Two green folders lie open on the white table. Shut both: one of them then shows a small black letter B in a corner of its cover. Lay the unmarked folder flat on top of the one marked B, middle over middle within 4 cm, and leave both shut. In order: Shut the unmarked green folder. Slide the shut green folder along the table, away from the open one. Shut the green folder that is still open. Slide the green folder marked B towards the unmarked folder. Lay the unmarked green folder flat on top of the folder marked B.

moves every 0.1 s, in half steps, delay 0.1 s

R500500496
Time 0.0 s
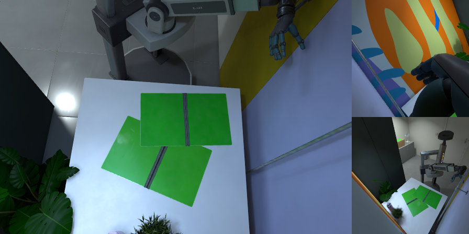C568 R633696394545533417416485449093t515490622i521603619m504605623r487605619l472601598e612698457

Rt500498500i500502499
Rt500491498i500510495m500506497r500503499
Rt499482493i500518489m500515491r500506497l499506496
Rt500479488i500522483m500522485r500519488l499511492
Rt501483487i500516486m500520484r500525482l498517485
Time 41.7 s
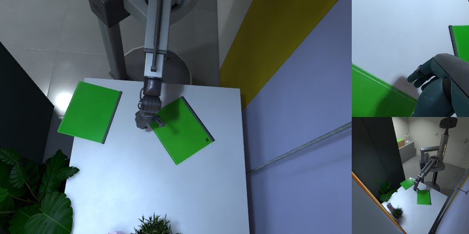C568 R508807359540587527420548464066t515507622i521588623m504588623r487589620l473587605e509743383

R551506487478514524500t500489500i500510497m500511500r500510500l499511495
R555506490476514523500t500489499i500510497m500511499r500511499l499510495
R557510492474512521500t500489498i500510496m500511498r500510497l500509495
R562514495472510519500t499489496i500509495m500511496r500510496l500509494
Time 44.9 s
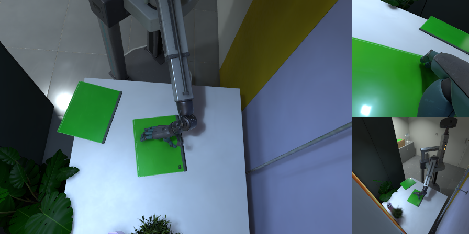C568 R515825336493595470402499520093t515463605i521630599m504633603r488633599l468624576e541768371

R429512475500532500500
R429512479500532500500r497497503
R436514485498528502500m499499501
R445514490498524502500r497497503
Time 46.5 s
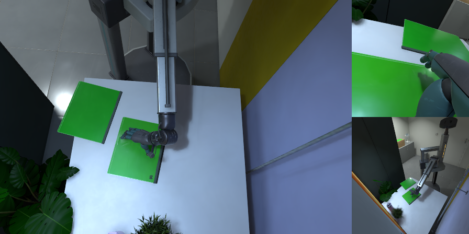C568 R490818330482595474416498553093t515463605i521630599m503632603r488632600l468624576e523763355

R457482495507502487500t499503501i500496504m501496504r500496504l501497504
R415464491513504474500t500507504i500492507m501492507r500492507l502495507
R391460496517504468500t500509507i500489509m500490509r500490509l503493509
R390466504516502466500t500510508i500489508m500489508r500489509l502492509
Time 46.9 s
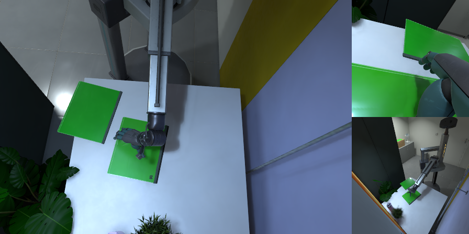C568 R479814329493598480417505555093t515467608i521625605m504626608r488627605l469620582e512758352

R389470514514500464500t500512508i500489508m500489508r500489508l502491509
R389474520510498463500t500510505i500489507m500489507r500489507l501490509
R392478528508496463500t500509504i500489507m500489507r500489507l500490508
R395482533504494463500t500506503i500490506m500489505r500489505l500490507
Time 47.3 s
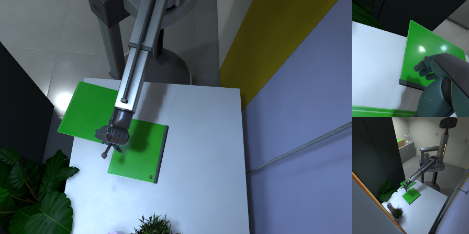C568 R456808333520597489420522556093t515480617i521611615m504613619r488613615l472609593e481747349

R398484539502492464500t500504501i500490504m500489503r500489503l500491506
R402488547500492464500t500503501i500490503m500489501r500489501l501492505
R407494552496492464500t500506503i500492503m500490501r500490500l501493504
R409496556492490465500t500508502m500490500r500490500l500494503
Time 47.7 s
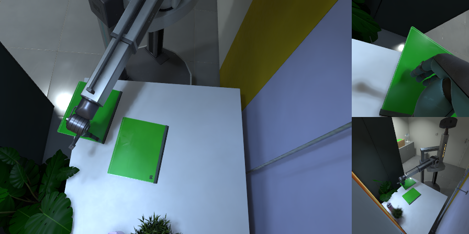C568 R435804342546588492426544552093t515487620i521598620m504598623r488598619l472597601e449742356

R412498562490490465500t500510501m500490500r500490500l500493503
R417502567486490467500t500510500i500496501m500490500r500490500l500492503
R421506571484490467500t500509500i500494501m500490500r500489500l500491503
R425508574483490470500t500509500i500491501m500489500r500489500l500490503
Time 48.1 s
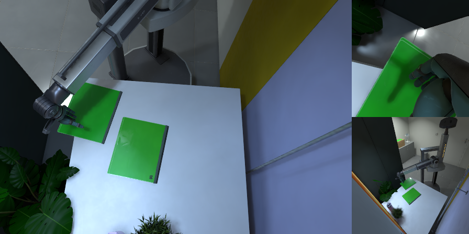C568 R417804356568573488437566542076t515499622i521593622m504586623r488586619l472588605e421743370

R430512578479490472500t500510500i500490501m500495500r500495500l500495501
R436514579477490472500t500511500i500489500m500495500r500496500l500496501
R444514578475492474500t500511500i500495500l500497501
R450516576476494478500t500510500i500497500
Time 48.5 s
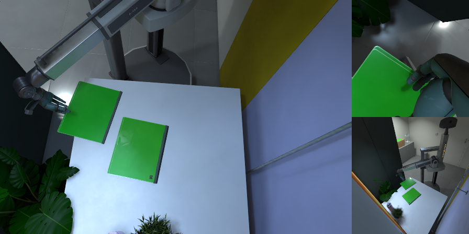C568 R403806372583554484451583525053t515511622i521580623m504577623r488577619l472580607e397748390

R461520571476494482500t500503500i500497500
R470522561480496486500t500502500
R484514538489498491500t500502500
R496504515t500504499i500497500m500499500
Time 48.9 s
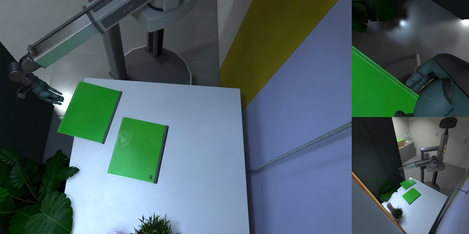C568 R395810386590539479462592509044t516518622i521577623m504576623r488576619l472578607e382757411

Rt499501500i500499500m499500500
hold
Ri500501500m500501500
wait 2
R504496500
hold
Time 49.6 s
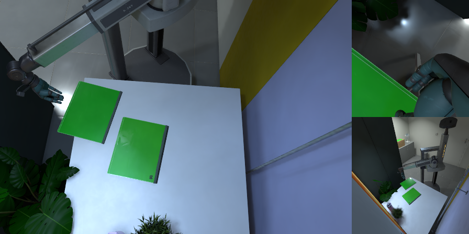C568 R395810387590539479462592509043t515519622i521576623m504576623r488576619l472578607e382757411

hold
hold
R504540500
R510576499
